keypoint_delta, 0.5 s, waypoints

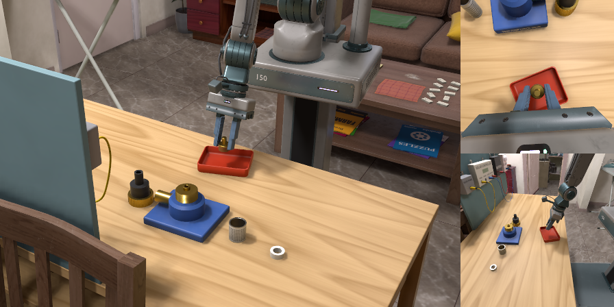R -5 715 1291, -16 94 -29, -88 0 48, 29. Base. Camera 787, 1 50 87, 100 -1 0

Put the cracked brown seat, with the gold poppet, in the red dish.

R504504510475500514525500486 B500500500
